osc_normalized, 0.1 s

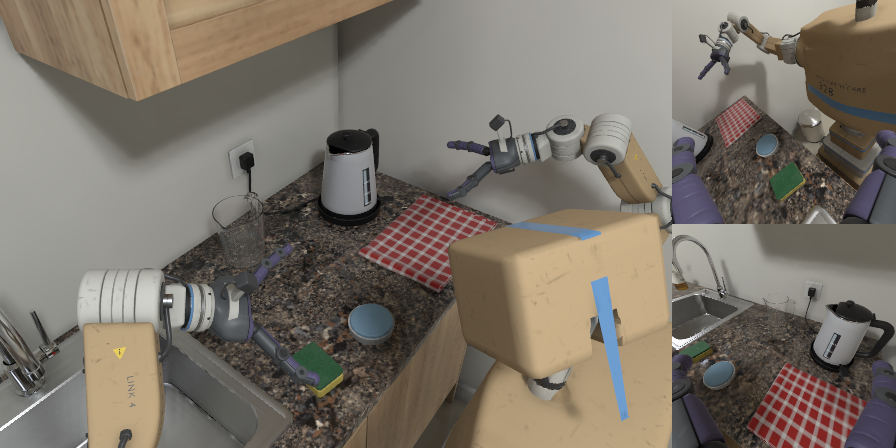R 372 -405 281, 82 42 -40, 46 -89 0, 126, tips 0 -101 126, 0 101 129. L 342 74 296, -44 -79 -43, -75 59 -31, 126, tips 0 101 126, 0 -102 129. Camera 13 416 829, 49 -61 -62, -79 -61 -1

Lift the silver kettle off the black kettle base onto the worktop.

[0.203, -0.071, -0.056, 0.087, 0.011, -0.134, -1.00, 0.000, 0.000, 0.000, 0.000, 0.000, 0.000, 0.000, 0.000, 0.000, 0.000, 0.000, 0.000, -1.00, 0.000, 0.000, 0.000, 0.000, 0.000, 0.000]
